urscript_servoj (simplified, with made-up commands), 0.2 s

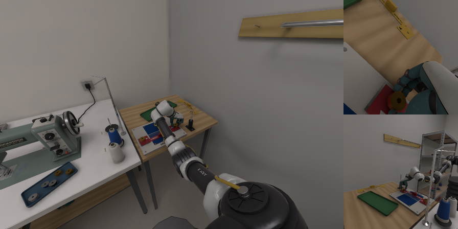R joints 43 16 64 -24 -96 70, 552 -472 26, 0 0 -100, 9 -100 0, 29, tips 15 23 124, 24 68 126, 6 65 126, -10 40 66, -21 39 60. Torso joints 443. Base. Head -38 35. Camera 63 -59 566, 65 -50 -58, -61 -79 0
servoj([0.7499, 0.2792, 1.1096, -0.4265, -1.6817, 1.2202])
rq_move(179)
set_thumb([0.015, 0.023, 0.124])
set_index([0.024, 0.068, 0.126])
set_middle([0.006, 0.065, 0.126])
set_ring([-0.010, 0.040, 0.066])
set_little([-0.021, 0.039, 0.060])
set_torso([0.443])
set_base([0.000, 0.000, 0.0000])
set_head([-0.6568, 0.6094])

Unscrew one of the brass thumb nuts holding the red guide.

servoj([0.7064, 0.2970, 1.1884, -0.3745, -1.6468, 1.1090])
rq_move(229)
set_thumb([0.017, 0.048, 0.117])
set_index([0.022, 0.054, 0.122])
set_middle([0.006, 0.056, 0.121])
set_ring([-0.010, 0.040, 0.063])
set_little([-0.020, 0.039, 0.057])
set_base([0.000, 0.000, 0.0003])
